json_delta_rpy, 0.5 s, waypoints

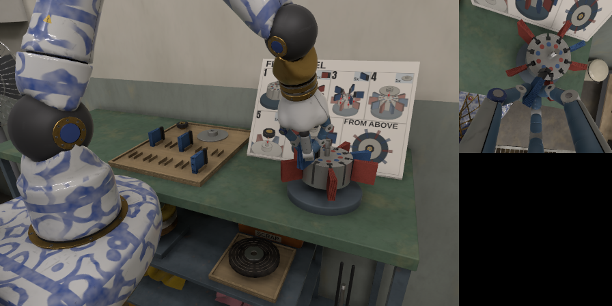R 355 -323 149, 43 -5 -90, -24 -97 -6, 7, tips 0 -16 147, 8 6 144, -7 6 144. Base. Camera -208 -443 411, 80 42 -43, 45 -89 -5

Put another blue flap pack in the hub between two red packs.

{"arm": {"position": {"x": 0.6, "y": -0.8, "z": -3.8}, "rotation": {"roll": 0.3, "pitch": 1.8, "yaw": 1.3}, "grip": 0.00, "thumb": {"thumb_x": 0.0, "thumb_y": 17.0, "thumb_z": -9.0}, "index": {"index_x": -2.6, "index_y": -10.6, "index_z": -4.1}, "middle": {"middle_x": 0.7, "middle_y": -11.4, "middle_z": -3.6}}, "base": {"forward": 0.1, "left": 0.0, "turn_left": 0.0}}
